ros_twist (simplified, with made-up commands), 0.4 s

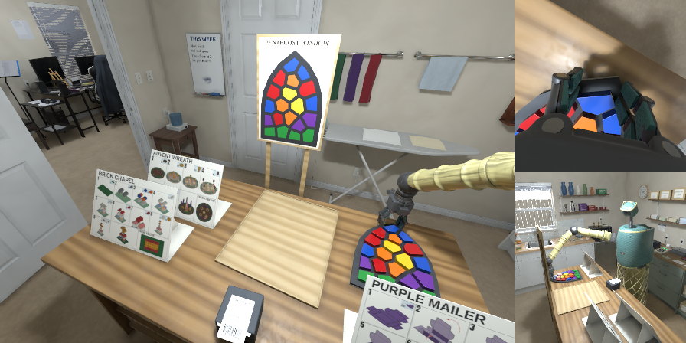R 813 -612 896, 0 0 -100, -22 -98 0, 66. Base. Head 0 33. Camera 139 -2 1626, 83 0 -55, 0 -100 0

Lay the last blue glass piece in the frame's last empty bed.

twist: {linear: {x: 0.002, y: 0.000, z: -0.001}, angular: {x: 0.00, y: 0.00, z: 0.00}}
gripper: {position: 0.081}
cmd_vel: {linear: {x: 0.000, y: 0.000}, angular: {z: 0.000}}
head: {pan: 0.00, tilt: 0.00}
